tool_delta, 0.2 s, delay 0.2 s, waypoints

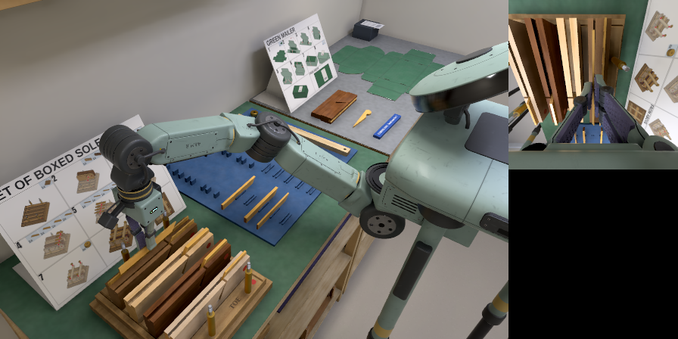R -206 656 543, 1 100 1, -81 1 59, 2. Base. Camera 831, 2 64 77, 100 -3 0

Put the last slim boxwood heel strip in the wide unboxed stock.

R522503523500501499498 B499500500
